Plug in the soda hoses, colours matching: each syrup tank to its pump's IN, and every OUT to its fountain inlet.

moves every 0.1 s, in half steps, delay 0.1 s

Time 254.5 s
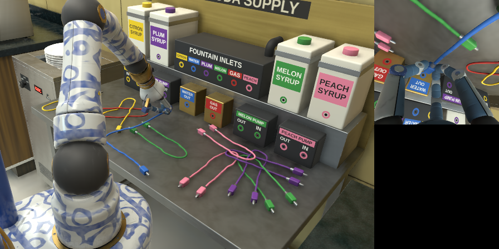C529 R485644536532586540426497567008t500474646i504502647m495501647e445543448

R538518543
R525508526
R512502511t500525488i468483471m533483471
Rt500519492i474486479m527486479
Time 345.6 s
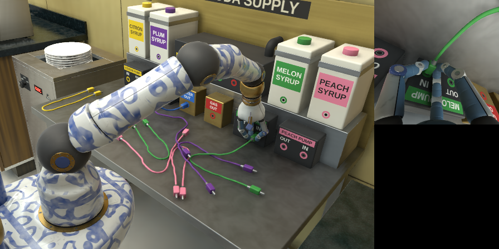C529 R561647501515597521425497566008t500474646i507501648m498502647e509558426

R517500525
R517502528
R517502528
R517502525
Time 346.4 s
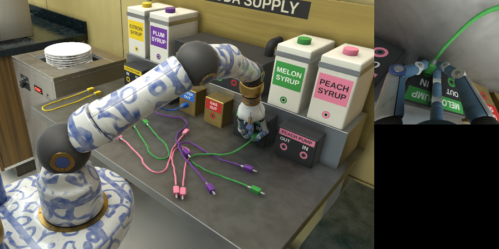C529 R561647501516596521425498566008t500474646i508501648m499502647e508557425

R506500509
hold
Rt500509496i476489482m515491488
Rt500484500i502504499m493504503
Rt500485499m490506504
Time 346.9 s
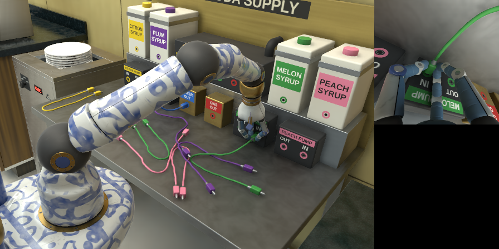C529 R561647501515597521425498566009t500473646i507501648m498502648e508558426

Rt500485499i500504499m488508505
Rt500496500m487505504
Rt500505501m487502503
Rt500508501m487498501
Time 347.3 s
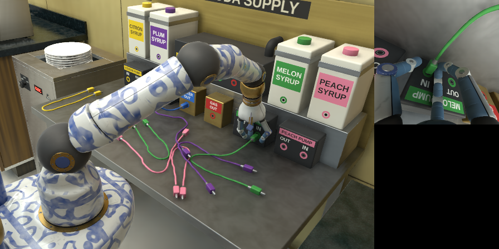C529 R562647501515597522424497565024t500459645i511505648m497506649e509558425

Rm487495500
Ri498500499m486494500
Rm485495501
Rt500501500m484497503
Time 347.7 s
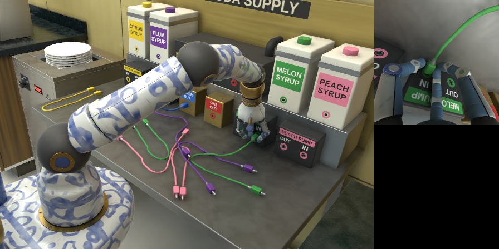C529 R561648500515596522424497565017t500466646i510505648m497501647e509558425

Rm482500505
Rm480503506
R507498510499502502500m481504506
R506498509508502493500m482506506e498494489
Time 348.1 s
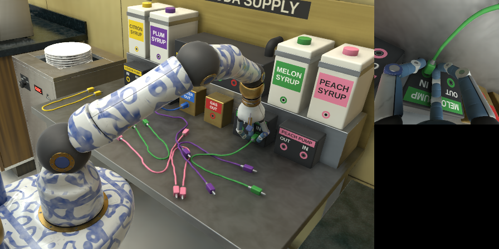C529 R561648500515596522424497565017t500467646i510505647m495502649e509558425

R504498508518504483500m483507505
R500496507524504478500m487506504
R495496504524502478500m493504502
R496496502515500486500m497502500
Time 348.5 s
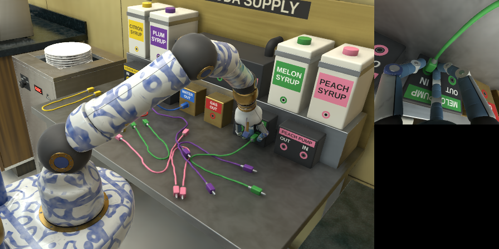C529 R561647502527589535425497566021t500467646i509505647m490506651e506552420

Rm503500498
Rm507497496
Rm506498497
Rt500499500
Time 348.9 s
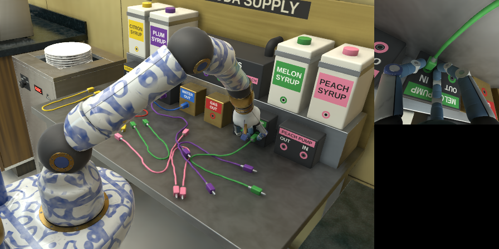C529 R561647502531587539425497566019t500467646i509505647m493505649e504549419

hold
Rt500503501i495497500m502497499
R501500498
R502500497i495497499m502498498
Rt500505500
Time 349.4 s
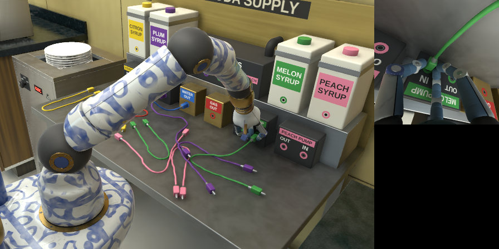C529 R561647502531587539425497566015t500469647i507503648m494503648e504549419

Rt500506500
Rt500503500
Rt500510496i485492490m516491490
Rt500520490i473485478m528484478
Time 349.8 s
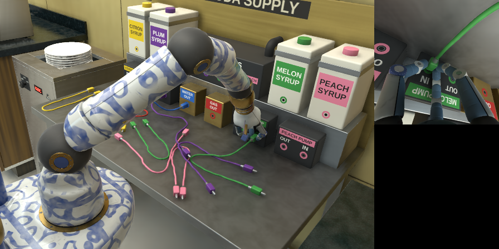C529 R562647501531587539425497566013t500472647i506503648m493503648e504549419

Rt500528485i465481467m535480466
Ri466482468
R500498503m535481467
R502498507
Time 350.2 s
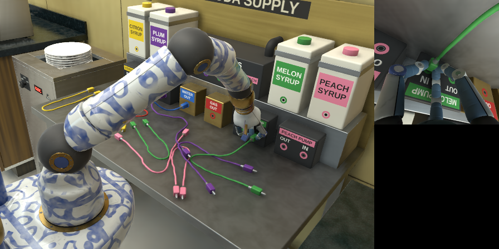C529 R562647501531587539425497566008t500474646i505501646m495502647e504549419

R508498513
R511500518
R513500522
R513500522
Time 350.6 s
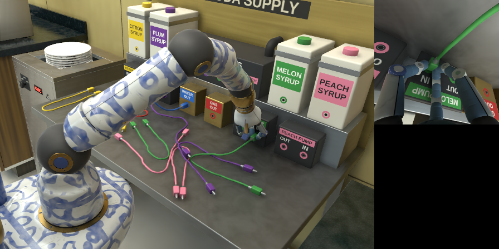C529 R562647502531587538425497566008t500474645i506501646m496501646e505550420

R513502522
hold
R508502513i463483467m530481468
R500502503
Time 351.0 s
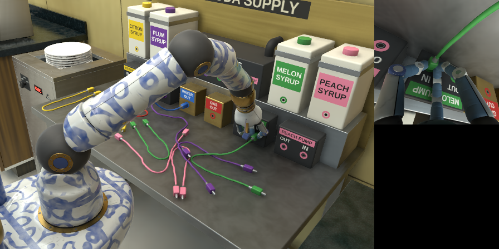C529 R563647503531587539425497566008t500474645i508500647m499502646e505551421

R498502499
hold
R499500502m532481467
hold
hold
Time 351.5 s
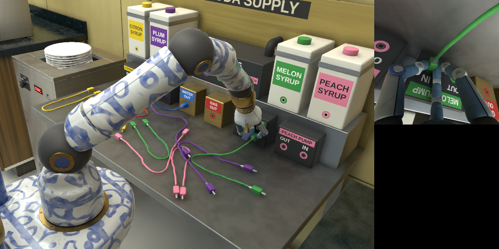C529 R563647503531586539425497566008t500474645i507501647m498502647e505550420

Rt500489500i496501497m495503502
Rt500484499i501504499m491505503
Rm489507504
Rt500490500i500503500m488508504
Rt500502500
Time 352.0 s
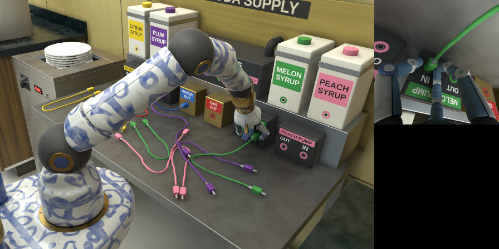C529 R562647502531587539425497566022t500459644i509504647m495504648e505550420

Rt500507501i499501500m488505505
Rt500508501m489503505
Rm490501504
Rt500502500m491500503
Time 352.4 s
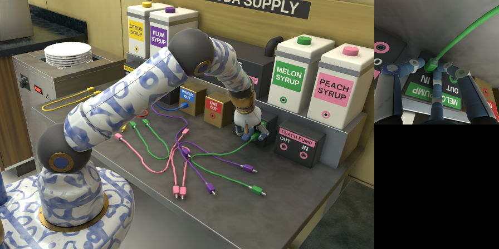C529 R562647502531587539425497566020t500465645i509505647m494506649e505550419

Rm493498502
Rm494497501
Rm495497500
R503498502m495497500
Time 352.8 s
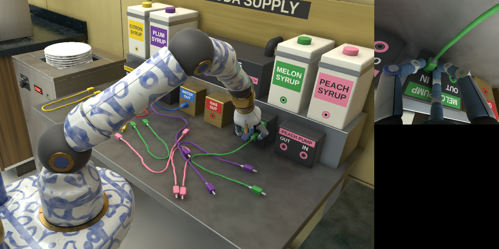C529 R562647502531587540424497565018t500466645i509505647m494503649e505550420

R496482499500502500500m495498500
R486464492499506502500m494500500
R474456478497522508500m496502501
R467458468493542512500m500503500
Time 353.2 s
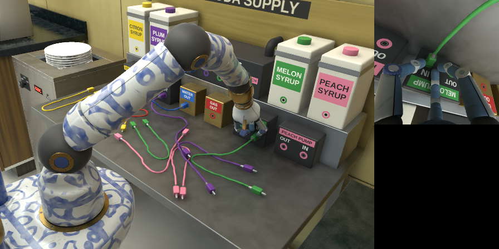C529 R560642501531587538427496568019t500467645i509505647m491501648e502547419

R465466459492556514500t500499501m502503499
R469474455490566513500t500498501
R478484449492570511500m500501499
R488490449491572508500
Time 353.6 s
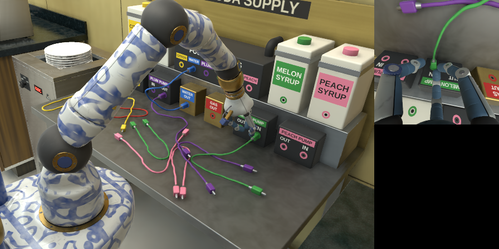C529 R553636492535592519462495593020t500465646i509505647m492504647e491537423

R495494446490572503500e476492529
R499496447491572498500e481498528
R502498447493572492500e485500531
R505500444492572487500
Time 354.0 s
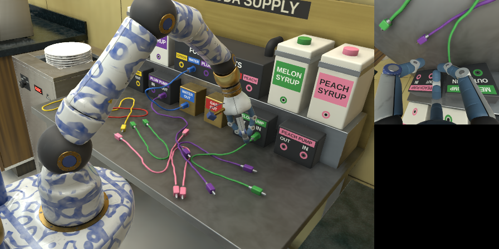C529 R553635479538592494514500599021t500465646i509505647m492505647e484534429

R506500438492568484500
R510502430493562482500
R514506414496544485500
R518514402497524490500
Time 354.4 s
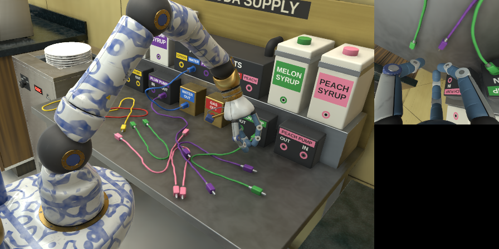C529 R554635465540587472558500582021t500465646i509505647m492505647e482534434

R518524409498510496500
R515532426
R508532456
R503524480
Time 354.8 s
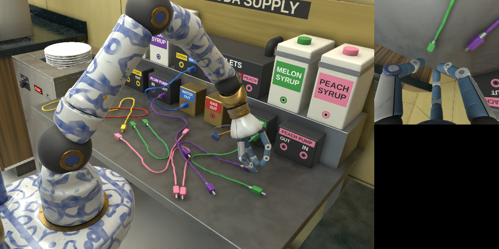C529 R558640447541586468564499577021t500465646i509505647m492505647e482533431

R501514496
hold
hold
hold
R498510499
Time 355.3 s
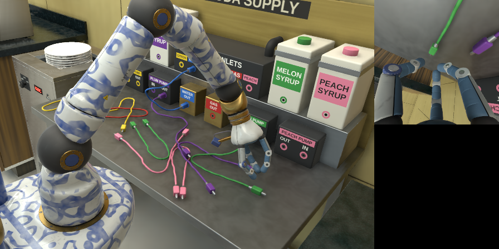C529 R558643445541586468563499577021t500465646i509505647m492505647e483534431

R496524495501498498500
R495536494503496500500
R495540494503494500500
R498542496501494498500
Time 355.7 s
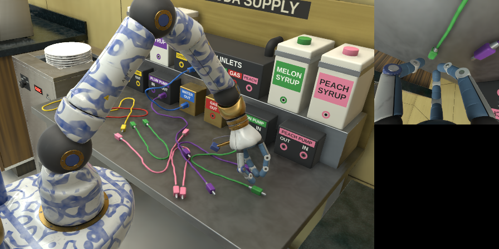C529 R557647445542586469562498578021t500465646i509505647m492505647e484535432

R500536497
R498526499
R500516500
R500508500
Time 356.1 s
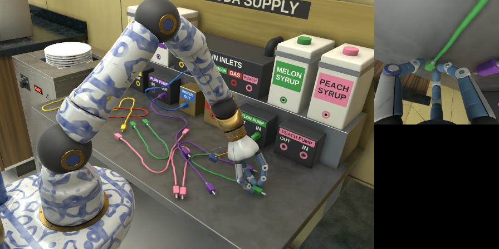C529 R557655444543586471560497580021t500465646i509505647m492505647e486538435

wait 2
Ri501499501
Rt500502500i498498500m503498499
Rt500504500i496497500m505497499
R498500499m505498500
